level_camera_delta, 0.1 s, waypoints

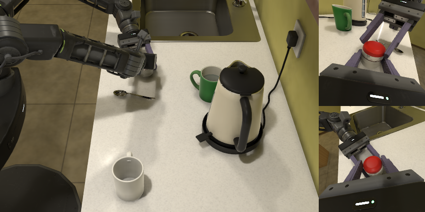R -49 862 1084, 13 58 81, 99 0 -16, 61. L -48 906 1083, 33 34 -88, -94 0 -35, 61. Camera 925, 0 71 70, 100 0 0

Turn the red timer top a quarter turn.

R500499500501533499491 L500500500500501500489
